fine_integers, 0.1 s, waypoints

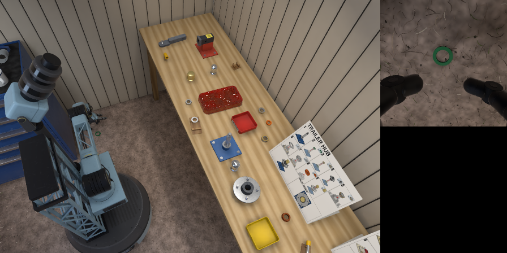R 115 816 129, -1 0 -100, 87 50 -1, 54, tips 0 -40 162, 30 124 157, 0 37 164, -30 125 157. Base. Camera 250 -709 2212, 26 46 -85, 89 -45 3
11526,81602,12886,-15693,-27189,105,5352,0,-3961,16232,3034,12447,15685,0,3721,16422,-3034,12475,15699,0,0,0

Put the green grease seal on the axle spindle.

11535,81637,12384,-15694,-27189,101,5356,0,-3969,16224,3034,12447,15684,0,3744,16430,-3034,12476,15706,0,0,0
